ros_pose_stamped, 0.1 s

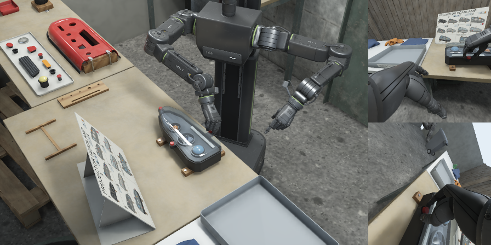R 576 126 85, 25 -12 -96, 50 87 2, 11, tips 13 22 105, 12 55 106, 5 37 57, -8 35 51, -18 33 46. L 483 342 119, 0 -55 -84, -100 1 0, 60, tips 13 11 103, 13 -87 104, 5 -37 62, -8 -33 56, -18 -32 50. Base. Camera 1797 596 1311, -67 -32 -67, -41 91 -3
right_pose: {position: {x: 0.5761, y: 0.1261, z: 0.0851}, orientation: {x: 0.257, y: 0.956, z: -0.025, w: 0.139}}
right_gripper: {position: 0.0110}
right_thumb: {thumb_x: 0.0134, thumb_y: 0.0224, thumb_z: 0.1046}
right_index: {index_x: 0.0124, index_y: 0.0548, index_z: 0.1062}
right_middle: {middle_x: 0.0049, middle_y: 0.0373, middle_z: 0.0574}
right_ring: {ring_x: -0.0082, ring_y: 0.0349, ring_z: 0.0506}
right_little: {little_x: -0.0181, little_y: 0.0334, little_z: 0.0457}
left_pose: {position: {x: 0.4827, y: 0.3424, z: 0.1187}, orientation: {x: 0.675, y: -0.680, z: 0.203, w: 0.202}}
left_gripper: {position: 0.0600}
left_thumb: {thumb_x: 0.0129, thumb_y: 0.0106, thumb_z: 0.1032}
left_index: {index_x: 0.0128, index_y: -0.0874, index_z: 0.1044}
left_middle: {middle_x: 0.0051, middle_y: -0.0366, middle_z: 0.0624}
left_ring: {ring_x: -0.0084, ring_y: -0.0333, ring_z: 0.0557}
left_little: {little_x: -0.0182, little_y: -0.0325, little_z: 0.0497}
base: {forward: 0.0000, left: 0.0000, turn_left: 0.000}

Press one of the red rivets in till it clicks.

right_pose: {position: {x: 0.5761, y: 0.1262, z: 0.0852}, orientation: {x: 0.256, y: 0.956, z: -0.025, w: 0.139}}
right_gripper: {position: 0.0156}
right_thumb: {thumb_x: 0.0124, thumb_y: 0.0204, thumb_z: 0.1046}
right_index: {index_x: 0.0124, index_y: 0.0588, index_z: 0.1052}
right_middle: {middle_x: 0.0049, middle_y: 0.0363, middle_z: 0.0601}
right_ring: {ring_x: -0.0082, ring_y: 0.0339, ring_z: 0.0546}
right_little: {little_x: -0.0180, little_y: 0.0325, little_z: 0.0486}
left_pose: {position: {x: 0.4826, y: 0.3425, z: 0.1188}, orientation: {x: 0.675, y: -0.680, z: 0.203, w: 0.202}}
left_thumb: {thumb_x: 0.0132, thumb_y: 0.0106, thumb_z: 0.1032}
left_index: {index_x: 0.0128, index_y: -0.0887, index_z: 0.1042}
left_middle: {middle_x: 0.0051, middle_y: -0.0366, middle_z: 0.0623}
left_ring: {ring_x: -0.0085, ring_y: -0.0336, ring_z: 0.0564}
left_little: {little_x: -0.0180, little_y: -0.0325, little_z: 0.0496}
base: {forward: 0.0000, left: 0.0001, turn_left: 0.000}
